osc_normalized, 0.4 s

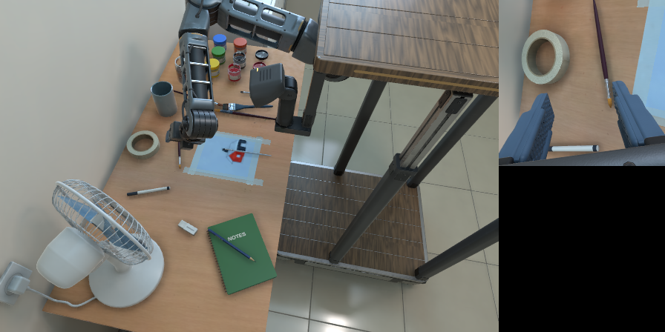R 742 234 145, 50 -32 -80, -86 -32 -41, 60. Camera 415 809 951, 9 -54 -84, -98 -19 1

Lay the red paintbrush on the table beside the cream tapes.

done
